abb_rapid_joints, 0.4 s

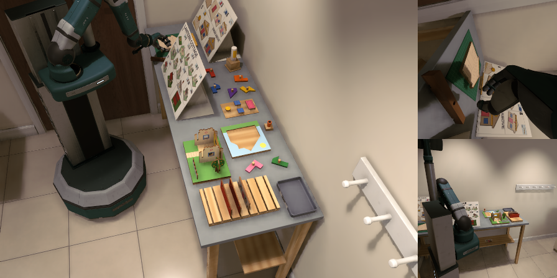R joints -98 43 123 -50 -47, -10 572 852, 36 60 -72, -70 68 22, 24, tips 15 28 124, 21 67 125, 5 67 125. Torso joints 617. Base. Camera 1479 -298 2072, -51 40 -76, 61 79 1
MoveAbsJ [-98.4,43.2,122.8,-49.9,-47.4], vmax, fine, tool0;
g_MoveTo 24.3;
Set_thumb [14.9,27.7,123.8];
Set_index [21.1,67.1,125.3];
Set_middle [4.6,66.9,125.4];
Set_torso [616.9];
Set_base [0.0,0.0,0.0];

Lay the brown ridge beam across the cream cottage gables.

MoveAbsJ [-98.4,40.8,123.5,-36.5,-47.5], vmax, fine, tool0;
g_MoveTo 25.1;
Set_thumb [15.3,26.5,123.9];
Set_index [21.2,67.0,125.3];
Set_middle [4.5,66.8,125.4];
Set_base [0.1,0.0,0.0];
